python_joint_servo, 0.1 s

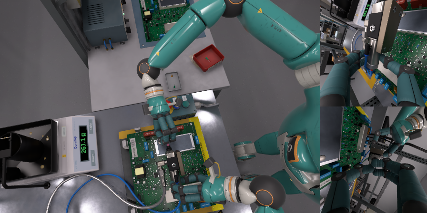R joints 127 72 -124 85 20 62 48, 547 -126 149, -5 95 -31, -35 27 90, 0, tips 0 -7 127, 12 3 128, -12 5 129. L joints 90 38 -52 124 30 -98 101, 536 -10 118, 78 -21 -59, -62 -35 -70, 22, tips 0 20 145, 12 -18 146, -12 -20 146. Torso joints 415. Camera 571 -29 737, -4 -35 -93, -98 19 -3
right.servo_j([2.222, 1.265, -2.166, 1.486, 0.347, 1.084, 0.844])
right.gripper.move(0.000)
right.move_thumb(0.000, -0.007, 0.127)
right.move_index(0.012, 0.003, 0.128)
right.move_middle(-0.012, 0.005, 0.129)
left.servo_j([1.563, 0.663, -0.903, 2.172, 0.528, -1.715, 1.767])
left.gripper.move(0.022)
left.move_thumb(0.000, 0.020, 0.145)
left.move_index(0.012, -0.018, 0.146)
left.move_middle(-0.012, -0.020, 0.146)
torso.move(0.415)

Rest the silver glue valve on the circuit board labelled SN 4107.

right.servo_j([2.223, 1.265, -2.166, 1.487, 0.347, 1.082, 0.845])
right.gripper.move(0.014)
right.move_thumb(0.000, -0.016, 0.130)
right.move_index(0.012, 0.017, 0.131)
right.move_middle(-0.012, 0.015, 0.131)
left.servo_j([1.566, 0.660, -0.903, 2.173, 0.527, -1.724, 1.771])
left.gripper.move(0.008)
left.move_thumb(0.000, -0.008, 0.131)
left.move_index(0.012, -0.001, 0.140)
left.move_middle(-0.012, 0.006, 0.133)
